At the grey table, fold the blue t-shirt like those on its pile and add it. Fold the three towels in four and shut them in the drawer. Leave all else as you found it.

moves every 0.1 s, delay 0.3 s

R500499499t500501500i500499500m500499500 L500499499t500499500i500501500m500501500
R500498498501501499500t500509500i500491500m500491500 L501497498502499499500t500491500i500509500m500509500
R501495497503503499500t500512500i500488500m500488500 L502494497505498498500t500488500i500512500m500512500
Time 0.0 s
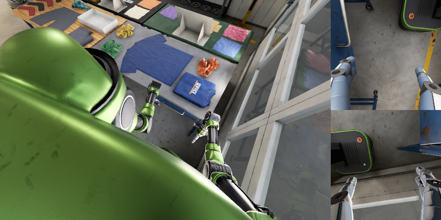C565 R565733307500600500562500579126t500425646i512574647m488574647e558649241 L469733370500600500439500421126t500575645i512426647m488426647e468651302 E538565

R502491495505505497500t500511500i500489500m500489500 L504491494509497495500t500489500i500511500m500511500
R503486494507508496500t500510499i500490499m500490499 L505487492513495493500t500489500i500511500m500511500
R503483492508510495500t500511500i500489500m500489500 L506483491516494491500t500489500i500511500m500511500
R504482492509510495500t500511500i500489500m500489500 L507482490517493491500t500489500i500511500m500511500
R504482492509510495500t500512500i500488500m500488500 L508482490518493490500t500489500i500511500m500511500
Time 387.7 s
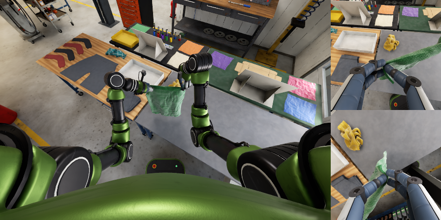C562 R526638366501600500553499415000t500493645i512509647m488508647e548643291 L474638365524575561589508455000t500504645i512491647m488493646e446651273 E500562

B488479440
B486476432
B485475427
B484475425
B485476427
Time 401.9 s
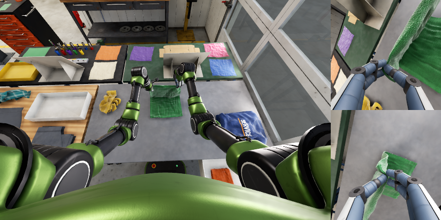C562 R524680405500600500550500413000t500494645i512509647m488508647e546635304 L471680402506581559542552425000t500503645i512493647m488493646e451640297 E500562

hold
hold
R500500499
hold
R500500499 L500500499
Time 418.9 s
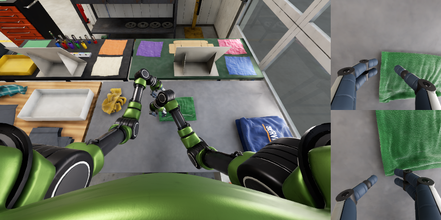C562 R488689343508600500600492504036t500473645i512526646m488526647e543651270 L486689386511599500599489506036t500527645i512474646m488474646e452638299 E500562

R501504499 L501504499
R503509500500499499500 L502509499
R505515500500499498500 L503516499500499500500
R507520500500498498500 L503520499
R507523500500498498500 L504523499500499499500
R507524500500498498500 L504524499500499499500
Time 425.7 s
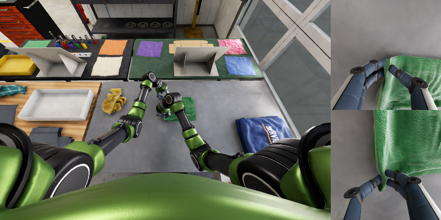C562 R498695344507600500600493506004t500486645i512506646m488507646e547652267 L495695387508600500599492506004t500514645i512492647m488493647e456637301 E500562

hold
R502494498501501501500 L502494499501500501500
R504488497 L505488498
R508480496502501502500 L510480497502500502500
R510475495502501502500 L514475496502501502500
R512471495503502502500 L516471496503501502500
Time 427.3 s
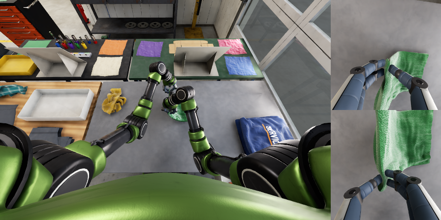C562 R508670341500600508600500501004t500486645i512506646m488507645e550653263 L507670384500600507600500503004t500513645i512492647m488492647e463636300 E500562

hold
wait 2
R499497499 L500497499
R499492499e500492501 L499492499e500491502
R499484499e500484501 L499484499e500483502
R500476498e500476501 L500475500e500475502
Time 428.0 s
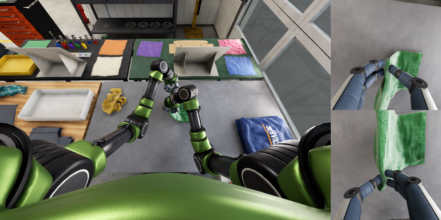C562 R509668341500600509600500500003t500486645i512506646m488507645e550653263 L508668384500600507600500503004t500513645i512492647m488492647e463635301 E500562

R500469498e499473503 L500469499e501472503
R500468498e499473503 L500468499e501471503
R500470499e499473503 L500470499e501472502
R500471499e499473502 L500471499e501472502
R499472499e500473502 L500472500e501472502
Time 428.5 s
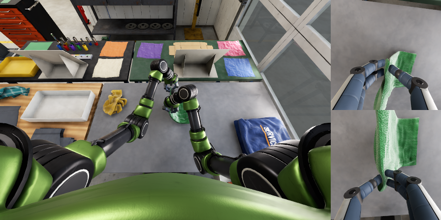C562 R509667341500600509600500500003t500486645i512506646m488507645e550652264 L508667384500600507600500503004t500513645i512492647m488492647e463634301 E500562

R499473499e500473501 L500473499e500472502
R499474498e500473501 L499474499e500472502
R500473498e500473501 L499473499e500472502
R500473498e500473501 L499473499e500472502
R500475499e500473500 L500474499e500472501
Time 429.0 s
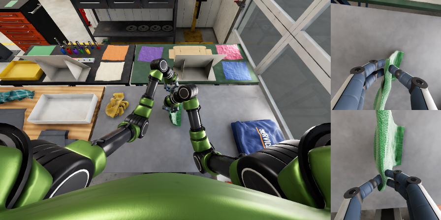C562 R509666341500600509600500500003t500486645i512506646m488507645e550651264 L508666384500600507600500503004t500513645i512492647m488492647e464634301 E500562

R500480499e501474498 L500479499e500473500
R500488499
R500494498
hold
hold
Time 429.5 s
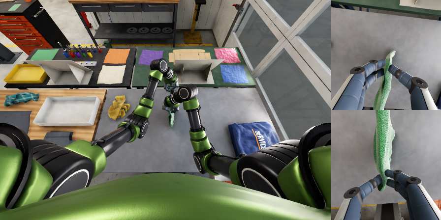C562 R509668341500600509600500500003t500486645i512506646m488507645e550652263 L508668384500600507600500503004t500513645i512492647m488492647e463635300 E500562

hold
hold
hold
hold
hold
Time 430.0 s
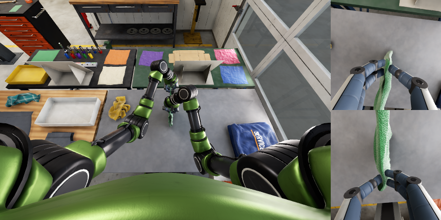C562 R509668341500600509600500500003t500486645i512506646m488507645e550653263 L508668384500600507600500503004t500513645i512492647m488492647e463636300 E500562

hold
hold
hold
hold
hold
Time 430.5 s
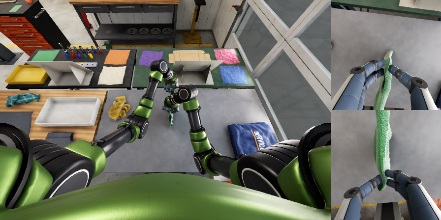C562 R509668341500600509600500500003t500486645i512506646m488507645e550653263 L508668384500600507600500503004t500513645i512492647m488492647e463636300 E500562

hold
hold
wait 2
B497500500
B491499500
B482497500
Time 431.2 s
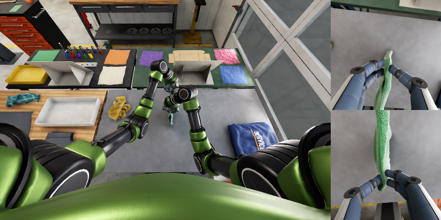C562 R509668341500600509600500500003t500486645i512506646m488507645e550653263 L508668384500600507600500503004t500513645i512492647m488492647e463636300 E500562

B474495500
B466494500
B458494500
B451493500
B446492500
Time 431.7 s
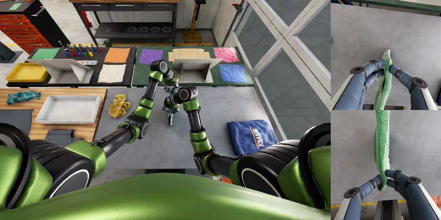C562 R509668339500600509600500500003t500486645i512506646m488507645e551653261 L508668383500600507600500503004t500513645i512492647m488492647e464636298 E500562

B442491500
B437490500
B434489500
R500499498 B431489500
B430489500
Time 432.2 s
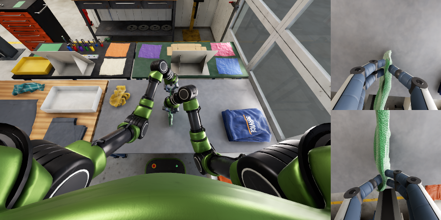C562 R509668340500600509600500500003t500486645i512506646m488507645e551653262 L508668383500600507600500503004t500513645i512492647m488492647e464636300 E500562

B430489501
B431489501
B432490500
B435490500
B440490500
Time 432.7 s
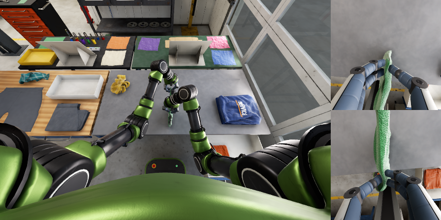C562 R509668341500600509600500500003t500486645i512506646m488507645e550653264 L508668384500600507600500503004t500513645i512492647m488492647e463636301 E500562

B445491500
B450492500
B456493500
B463494500
B471496500
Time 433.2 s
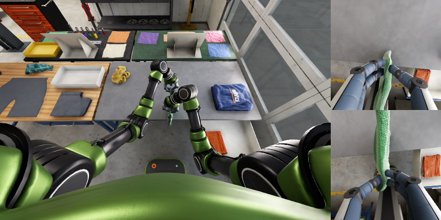C562 R508668341500600509600500500003t500486645i512506646m488507645e550653264 L508668385500600507600500503004t500513645i512492647m488492647e463635302 E500562

B479497500
B487498500
hold
B499496500
B499490500
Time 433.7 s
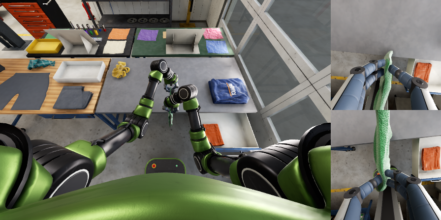C562 R509668342500600509600500500003t500486645i512506646m488507645e550653265 L508668385500600508600500503004t500513645i512492647m488492647e463635302 E500562

B497483500
B496477500
B496470501
B495464501
B494459500
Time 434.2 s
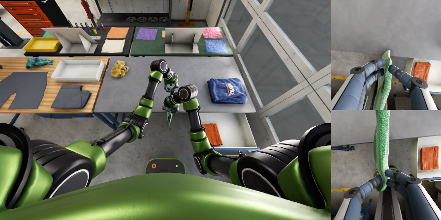C562 R509668340500600509600500500003t500486645i512506646m488507645e552653262 L509668383500600507600499503004t500513645i512492647m488492647e465636299 E500562

B493454500
B493449501
B492445501
B492442500
B491438500
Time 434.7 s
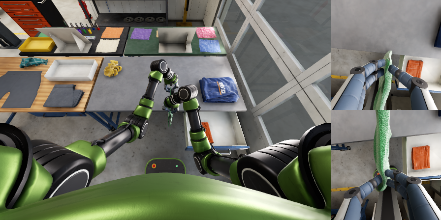C562 R509668341500600509600500500003t500486645i512506646m488507645e551653263 L509668384500600507600500503004t500513645i512492647m488492647e464636300 E500562

B491435501
B490433501
B490433501
B490432500
B490432500
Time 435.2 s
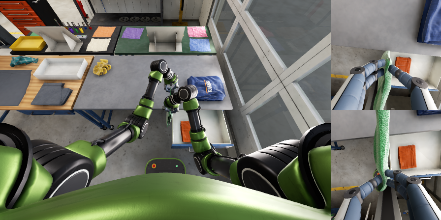C562 R509668341500600509600500500003t500486645i512506646m488507645e550653263 L508668384500600507600500503004t500513645i512492647m488492647e464636300 E500562

B490432501
B491433501
B491435501
B491438500
B491441500
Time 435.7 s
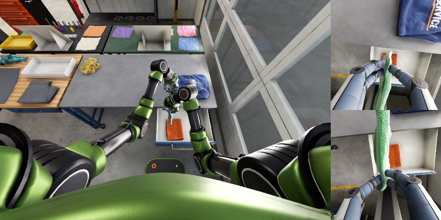C562 R509668341500600509600500500003t500486645i512506646m488507645e550653263 L508668384500600507600500503004t500513645i512492647m488492647e463636301 E500562

B492445501
B493449501
B494454500
B494459500
L498499500 B495465501
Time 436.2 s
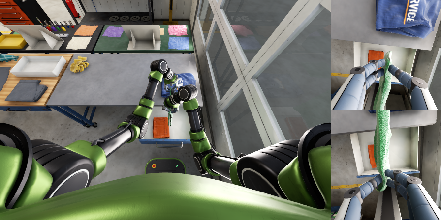C562 R508668341499600509600501500003t500486645i512506646m488507645e549653263 L508668384500600507600500503004t500513645i512492647m488492647e463636301 E500562

L498499499500500500500 B496471501
B497477500
B497483500
B498490500
hold
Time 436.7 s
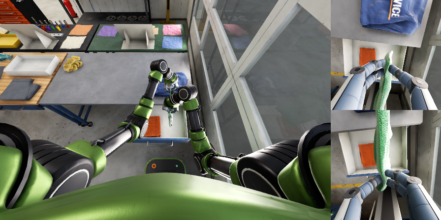C562 R508668341499600509600501500003t500486645i512506646m488507645e549653263 L508668384500600507600500503004t500513645i512492647m488492647e462635301 E500562

hold
hold
L499499500
hold
hold
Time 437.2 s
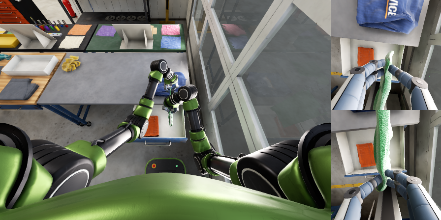C562 R509668341500600509600500500003t500486645i512506646m488507645e550653263 L508668384500600507600500503004t500513645i512492647m488492647e464635301 E500562

hold
hold
hold
L499499499
hold
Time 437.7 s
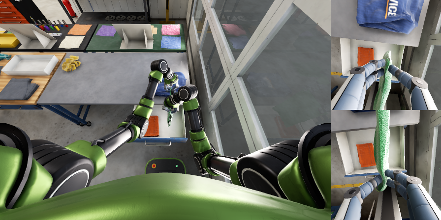C562 R508668341500600509600500500003t500486645i512506646m488507645e550653263 L508668384500600507600500503004t500513645i512492647m488492647e463635301 E500562

hold
R497501496 L497501495
R494504492501500501500 L494504492
R489507486501500502500 L489507487501501500500
R485509482502501503500 L485509483502501500500
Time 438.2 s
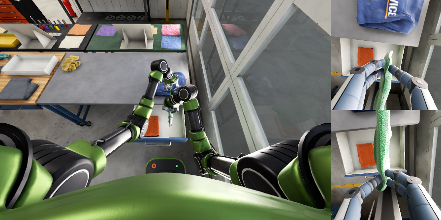C562 R508668341500600509600500500003t500486645i512506646m488507645e550653263 L508668384500600507600500503004t500513645i512492647m488492647e463636300 E500562

R483510480502501504500 L483510480
R482511480502501504500 L483511479502501500500
R485510483502500504500 L486510482
R488508487 L489508486
R493504492501500502500 L493505492501500500500
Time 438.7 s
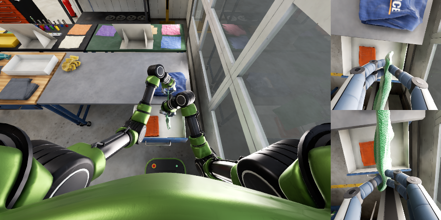C562 R503672334496599511600504499003t500486645i512506646m488506645e552654255 L503672377500600509600500502004t500513645i512492647m488492647e460641293 E500562

hold
R499500498
hold
hold
hold
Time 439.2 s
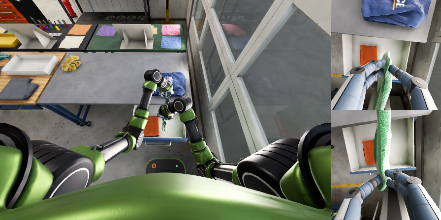C562 R499674331493599512600507499003t500486645i512506646m488506645e554654252 L500674374500599510600500502004t500513645i512492647m488493647e458644289 E500562

hold
R500501498 L500501499
R500507499e500508500 L500506499e500507502
R500515499e500516501 L500515499e500515502
R500524499e500523500 L500523499e500523501
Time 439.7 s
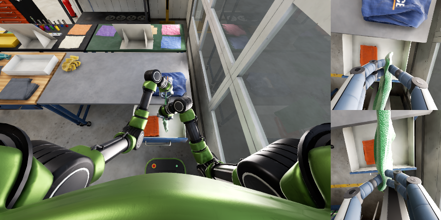C562 R499675331493599512600507499003t500486645i512506646m488506645e554654252 L500675374500599510600500502004t500513645i512492647m488493647e458644289 E500562

R500530499e501526499 L500530499e500526500
R500531499e501527498 L500531499e500527500
R500529498e500527499 L500529499e500527501
R500526498e500527500 L500526499e500526501
R500526498e500526500 L500526499e500526501
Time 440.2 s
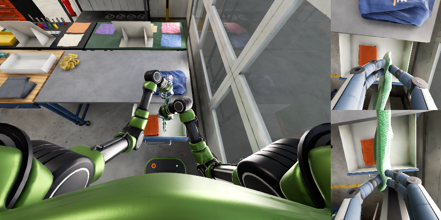C562 R500676331493599512600507499003t500486645i512506646m488506645e554654251 L500676374500599510600500502004t500513645i512492647m488493647e458644288 E500562

R500525499e500526501 L500525499e500525502
R500525499e499526501 L500525499e500525502
R499524499e499526501 L500524500e500525502
R499524499e500526501 L500524500e500525502
R500521499e499526502 L500521499e500525502
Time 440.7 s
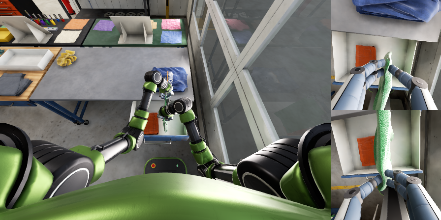C562 R500676331493599512600507499003t500486645i512506646m488506645e554654251 L500676374500599510600500502004t500513645i512492647m488493647e458644288 E500562

R500516499e499523503 L500515499e500522503
hold
hold
hold
hold
